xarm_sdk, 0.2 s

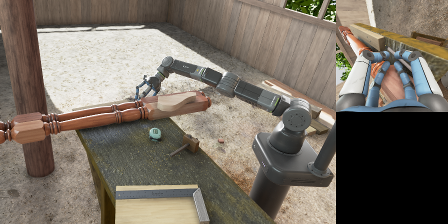R 711 -322 851, 60 41 -69, -80 37 -47, 22, tips 0 -19 146, 18 0 146, 0 19 146, -18 0 146. Camera 725 1014 1592, -11 -85 -51, -99 6 12
arm.set_servo_cartesian([711.4, -322.3, 851.0, -145.8, 33.1, -94.5])
arm.set_gripper_position(122)
arm.move_thumb(0.0, -19.1, 146.2)
arm.move_index(18.3, 0.0, 146.3)
arm.move_middle(-0.1, 18.6, 146.5)
arm.move_ring(-18.0, 0.2, 146.4)

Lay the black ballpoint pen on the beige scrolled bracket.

arm.set_servo_cartesian([711.5, -322.2, 845.2, -145.8, 33.1, -94.5])
arm.move_index(18.5, 0.0, 146.4)
arm.move_middle(-0.1, 18.9, 146.3)
arm.move_ring(-18.3, 0.2, 146.5)
